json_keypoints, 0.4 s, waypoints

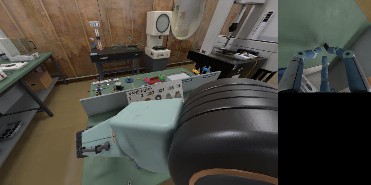R 342 376 47, 52 5 -85, 84 17 52, 20, tips 0 -17 146, 15 9 146, -16 9 146. Base. Camera 67 207 571, 79 -3 -62, -3 -100 0
{"arm": {"points": [279.6, 369.6, 149.2, 325.1, 372.6, 36.5, 358.3, 379.3, 57.0], "thumb": [0.0, -17.4, 146.1], "index": [15.3, 8.9, 146.2], "middle": [-15.8, 9.2, 146.5]}, "base": [0.0, 0.0, 0.000]}

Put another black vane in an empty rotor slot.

{"arm": {"points": [346.7, 380.2, 180.4, 342.0, 378.1, 58.8, 380.9, 385.0, 63.7], "thumb": [0.0, -17.6, 146.2], "index": [15.4, 9.0, 146.1], "middle": [-15.9, 9.3, 146.4]}, "base": [-0.1, 0.1, 0.000]}
